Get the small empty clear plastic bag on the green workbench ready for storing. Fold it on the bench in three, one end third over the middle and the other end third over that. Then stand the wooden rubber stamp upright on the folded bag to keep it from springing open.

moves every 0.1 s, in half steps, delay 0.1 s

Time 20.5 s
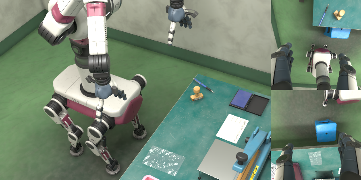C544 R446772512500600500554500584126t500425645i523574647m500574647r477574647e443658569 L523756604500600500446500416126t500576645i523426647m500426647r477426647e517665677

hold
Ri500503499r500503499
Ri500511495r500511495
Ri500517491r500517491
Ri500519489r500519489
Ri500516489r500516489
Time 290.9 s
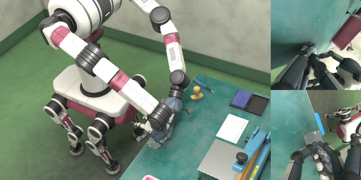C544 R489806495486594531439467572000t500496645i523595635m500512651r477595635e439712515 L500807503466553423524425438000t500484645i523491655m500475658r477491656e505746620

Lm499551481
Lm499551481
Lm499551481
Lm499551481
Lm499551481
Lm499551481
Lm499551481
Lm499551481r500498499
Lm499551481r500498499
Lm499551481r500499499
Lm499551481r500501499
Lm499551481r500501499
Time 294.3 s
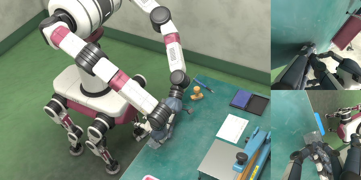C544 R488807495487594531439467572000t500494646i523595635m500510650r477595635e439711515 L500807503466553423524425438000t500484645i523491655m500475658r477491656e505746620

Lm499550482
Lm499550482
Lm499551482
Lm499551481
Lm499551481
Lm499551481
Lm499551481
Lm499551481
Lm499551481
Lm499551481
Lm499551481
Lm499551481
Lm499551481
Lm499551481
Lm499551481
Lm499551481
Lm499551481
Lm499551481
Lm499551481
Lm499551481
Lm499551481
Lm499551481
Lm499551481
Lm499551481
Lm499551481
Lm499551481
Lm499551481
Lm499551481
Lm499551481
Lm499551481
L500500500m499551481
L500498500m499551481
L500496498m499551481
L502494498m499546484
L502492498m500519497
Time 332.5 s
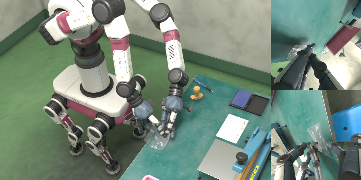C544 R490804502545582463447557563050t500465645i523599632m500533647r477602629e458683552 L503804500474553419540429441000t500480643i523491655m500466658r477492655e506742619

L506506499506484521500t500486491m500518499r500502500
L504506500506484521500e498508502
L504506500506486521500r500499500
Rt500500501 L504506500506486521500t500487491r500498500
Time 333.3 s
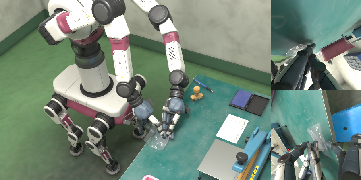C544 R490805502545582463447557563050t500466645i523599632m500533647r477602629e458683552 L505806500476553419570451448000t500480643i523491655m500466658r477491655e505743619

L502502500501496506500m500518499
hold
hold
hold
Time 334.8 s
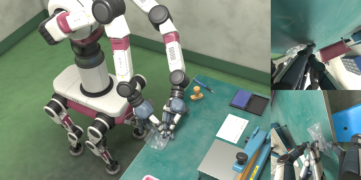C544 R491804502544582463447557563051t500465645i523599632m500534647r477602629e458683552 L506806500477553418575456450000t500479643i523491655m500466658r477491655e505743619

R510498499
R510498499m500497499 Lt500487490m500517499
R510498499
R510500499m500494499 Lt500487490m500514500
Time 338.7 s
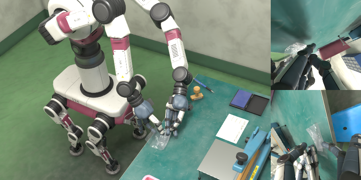C544 R491805503545582463447557563040t500465645i523599632m500523645r477602629e458683552 L509803501476553419570451448000t500477637i523491655m500468657r477491655e507741620

Rm500502501 L516492501497508490500t500492494m500511499
Rm500504501 L514494501497506492500t500490492m500510499
R500500500m500506501 L506496501t500492493m500511499
Rm500507501 L502498500t500493493m500510499
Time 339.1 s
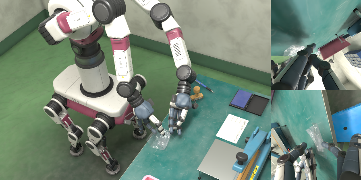C544 R491805502545582463447557563042t500465645i523599632m500524645r477602629e458683552 L513802501475553419563446445000t500476637i523491655m500468656r477491655e507742620

Rm500507501 Lt500491492
Lm500510500
Lt500493493
Rm500502500 Lm500513499
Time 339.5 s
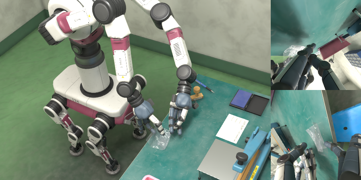C544 R491805502545582463447557563049t500465645i523599632m500532646r477602629e458683552 L513801502475553419563445445000t500476637i523491655m500467657r477491655e507741620

Lt500492492m500511500
R500498500 Lt500493494m500511499
Lm500511499
Lt500491492m500510499
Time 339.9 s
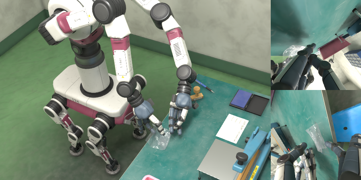C544 R491805502545582463447557563050t500465645i523599632m500533646r477602629e458683552 L513801502475553419563445445000t500477637i523491655m500468657r477491655e507741620

Lt500491493
Lm500510499
Lt500492494m500512498
Lt500493494m500511499
Lt500492493
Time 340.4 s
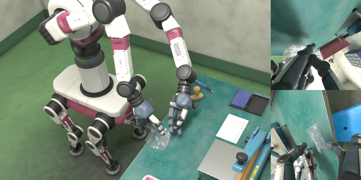C544 R491804502545582463447557563050t500465645i523599632m500533646r477602629e458683552 L513801502475553419564445445000t500475637i523491655m500468656r477491655e507741620

Lt500494494
Lt500493493
Lm500511500
Lt500494494
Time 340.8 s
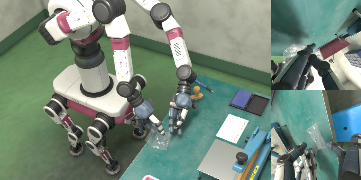C544 R491804502545582463447557563050t500465645i523599632m500533646r477602629e458683552 L513801502475553419563445445000t500475636i523491655m500467656r477491655e507741620

Lt500493494
Lm500513499
Lt500493494m500511499
Lt500492493
Lt500492494m500513498
Lt500490491m500511499
Lt500493494
hold
Lt500493494
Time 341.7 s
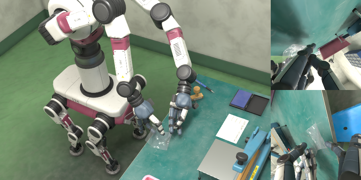C544 R491804502545582463447557563050t500465645i523599632m500533646r477602629e458683552 L513801502475553419563445445000t500475636i523491655m500467656r477491655e507741620

Lt500494495m500511499
Lt500493494
Rt500496500m500504500 Lt500491491
R498500500t500492500m500507500 L504498496500502496500t500493493m500511500
R498500498t500493500m500507500 L508498495499504494500t500492494m500513500
R498498496 L506500497498504496500t500491494m500514500
R499498494 Lt500490494m500517499
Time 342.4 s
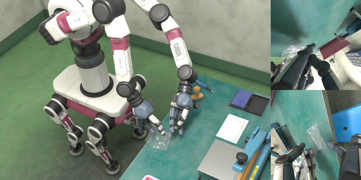C544 R491804502545582463447557563062t500459645i523599632m500539646r477602629e458683552 L514801501476553419561443445000t500475636i523491655m500466656r477491655e505742619

Lt500489492m500515499
R498498498 Lt500492494m500516499
Lt500491493m500515499
Lt500492494m500516498
Lt500493494m500514498
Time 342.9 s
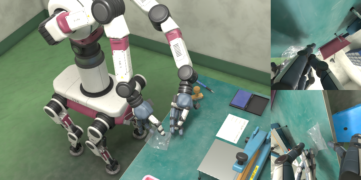C544 R490804501545582463447557563065t500458645i523599632m500540646r477602629e457683551 L514801501475553419561443444000t500474637i523491655m500465656r477491655e505743619

Lm500515498
Lt500494493m500514499
Lm500513500
hold
L500500500498500498500t500495494
R500500498 L502498502494500496500m500512499
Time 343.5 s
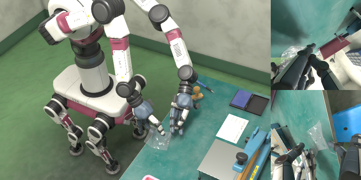C544 R490804501545582463447557563065t500458645i523599632m500540646r477602629e457683551 L514801501475553419561443444000t500474636i523491655m500465656r477491655e505743619

L506498504491502491500m500513499
R498502496 L510496503487504483500m500514498
R499502494 L512494499484506477500m500512499
R499500492 L510494495484510471500m500511499
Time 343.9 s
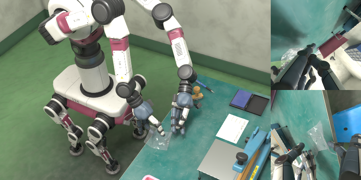C544 R490804501545582463447557563065t500458645i523599632m500540646r477602629e457683551 L515800501478549415554434448000t500475636i523491655m500467656r477491655e508743622

R499500494 L510494495487512467500t500493494
R499500494 L504496494489514467500t500495495
R501500494 L501498494491516467500t500493493
R501502492 L499500494493516467500t500495495m500511500
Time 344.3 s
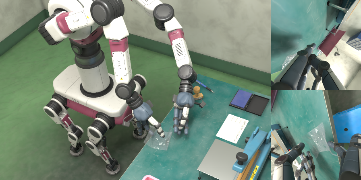C544 R490804499545582463447557563065t500458645i523599632m500540646r477602629e457683550 L517799500481545413531419451000t500475636i523491655m500467656r477491655e509745623

R501502492e495500490 L499498494493516467500
R501502494e495500490 L498498496493516467500
R500500496 L498500496493518467500t500492493m500513498
R502500496 L498500496493518467500t500493494m500511499
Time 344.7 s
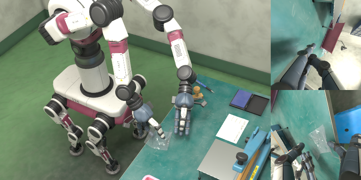C544 R490805498545582463447557563065t500458645i523599632m500540646r477602629e456683548 L517799499482545413504412453000t500476636i523491655m500467656r477491655e508746622

R504500494 L494502497495516467500t500494495
L494504497495516467500
R502502498 L494506497493518467500t500493494m500511499
R502502498 L492506497493518467500
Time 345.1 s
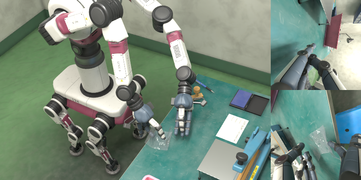C544 R491805497545582463447557563066t500458645i523599632m500542646r477602629e456683547 L516800498482546413477412459000t500475636i523491655m500467656r477491655e507746622

Rm500498500 L490506497493516467500t500494495
Rm500498501 L490506499493516467500e496514504
L490506499493518467500t500492494e494516503
L492506499493518469500t500491492e496510500
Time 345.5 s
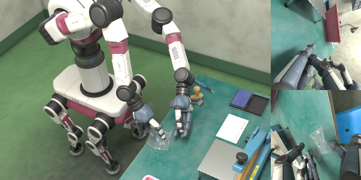C544 R491805497545582463447557563065t500458645i523599632m500541647r477602629e456683547 L514801498482545413451419468000t500475636i523491655m500467656r477491655e506749622

Rm500498500 L492508497494516471500t500493494e496506500
L494506497496512478500t500494495e498506500
L496502500497508484500
Rm500500499
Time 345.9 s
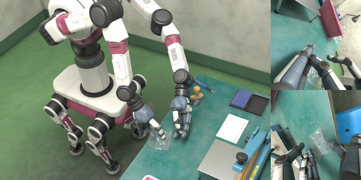C544 R491805497545582463447557563064t500458645i523599632m500540647r477602629e456684547 L512802498481546413434429477000t500474636i523491655m500467656r477491655e505751622

Rm500501500
Rm500501500
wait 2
L498500500
L496500500t500494494
L494500501m500511500
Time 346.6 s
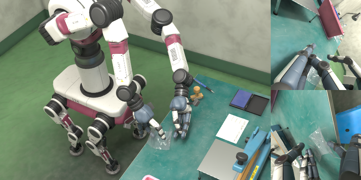C544 R491805497545582463447557563064t500458645i523599632m500540647r477602629e456684547 L512802498482546413432430478000t500475636i523491655m500467656r477491655e505750622

L492502501
L492502501
L492500501m500514498
L492500501m500512499
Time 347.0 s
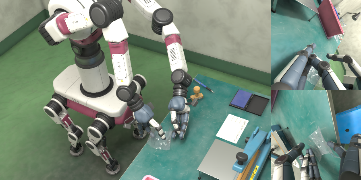C544 R491805497545582463447557563064t500458645i523599632m500540647r477602629e456684547 L510802498482546413432430478000t500475636i523491655m500466656r477491655e506750622

L492502501t500493494m500511499
L490502501t500495496m500511499
L492500503t500493495
L492498503
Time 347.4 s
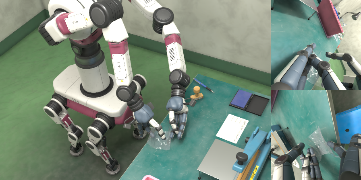C544 R491805497545582463447557563064t500458645i523599632m500540647r477602629e456684547 L508803498482546413432430478000t500475636i523491655m500467656r477491655e507750623

L492500501t500494495
L492500501
Lt500494494
Lt500493494m500513500
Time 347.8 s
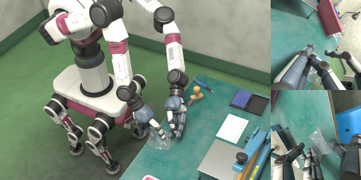C544 R491805497545582463447557563064t500458645i523599632m500540647r477602629e456684547 L507802499482546413432430478000t500474636i523491655m500466656r477491655e508749624

Lt500491494m500514500
Lt500490494m500516500
Lt500489493m500517499
Lt500491494m500519499
L498500500t500489493m500519499
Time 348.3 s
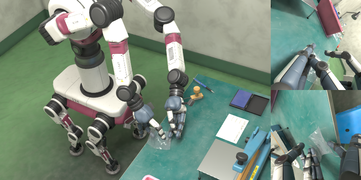C544 R491805497545582463447557563064t500458645i523599632m500540647r477602629e456684547 L507802499482546413432430478000t500473637i523491655m500464657r477491655e508749624

L496502500m500520499
L496502502
L494502501
L494502501t500489492m500522499
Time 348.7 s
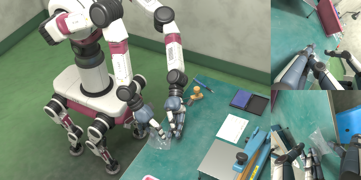C544 R491805497545582463447557563064t500458645i523599632m500540647r477602629e456684547 L506803499482546413432430478000t500472638i523491655m500462657r477491655e508749624

L494502501t500490492
L494504501m500522500
L494504501t500490492
L494504501
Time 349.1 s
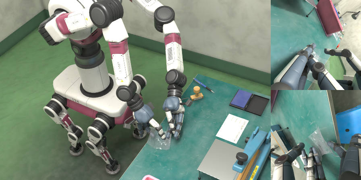C544 R491805497545582463447557563064t500458645i523599632m500540647r477602629e456684547 L505803499482546413432430478000t500471638i523491655m500459657r477491655e509748624

L496504502t500490492m500523500
L496504502
Lt500489491
hold
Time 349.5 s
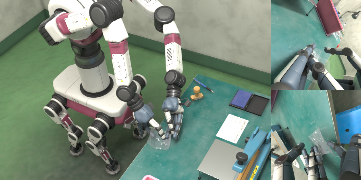C544 R491805497545582463447557563064t500458645i523599632m500540647r477602629e456684547 L504804499482546413432430478000t500472639i523491655m500458657r477491655e509749624

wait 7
L498500500498500498500
L498502500
L498504502500502496500
L496502502500504496500
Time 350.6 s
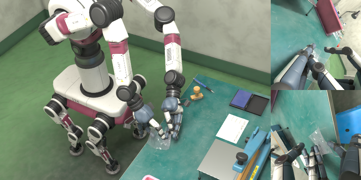C544 R491805497545582463447557563064t500458645i523599632m500540647r477602629e456684547 L503804499482545413431431478000t500472639i523491655m500458657r477491655e509749624

L494502501499504494500
L496504500499502494500
L496504500499502494500
L494504501499504494500
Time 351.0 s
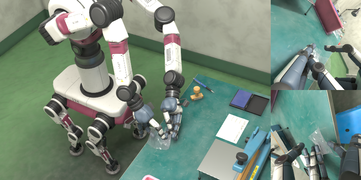C544 R491805497545582463447557563064t500458645i523599632m500540647r477602629e456684547 L503805500482546413428433480000t500472639i523491655m500458657r477491655e509749624

L494504501499504494500
L496504500499504494500
R500500500 L496504500
L498504500500502498500
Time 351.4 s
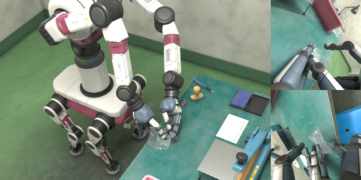C544 R491805497545582463447557563064t500458645i523599632m500540647r477602629e456684547 L502805500482545413425437483000t500472639i523491655m500458657r477491655e509750624

L498504500m500527499
Lm500530498
Lm500531498
Lm500524499
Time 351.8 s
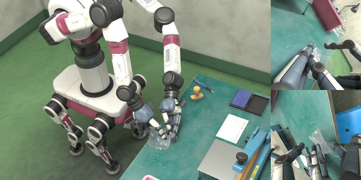C544 R491805497545582463447557563064t500458645i523599632m500540647r477602629e456684547 L501806500482546413424438483000t500472639i523491655m500461657r477491655e509750624

Lm500522499
hold
Lm500521500
hold
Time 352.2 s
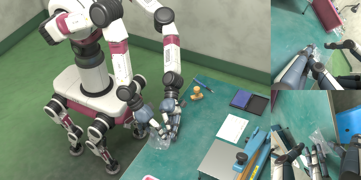C544 R491805497545582463447557563064t500458645i523599632m500540647r477602629e456684547 L501806500481546413424438484000t500472639i523491655m500461657r477491655e509750624

Lm500522499
Lt500488491m500521500
Lm500521500
Lm500521499
Lt500489492m500521500
hold
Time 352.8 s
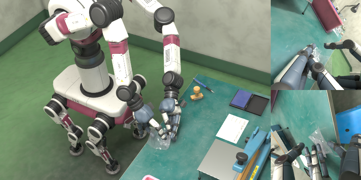C544 R491805497545582463447557563064t500458645i523599632m500540647r477602629e456684547 L501806500481546413424437484000t500473640i523491655m500460658r477491655e509750624

Lm500522499
Lm500521500
hold
Lm500520500
Lm500520500
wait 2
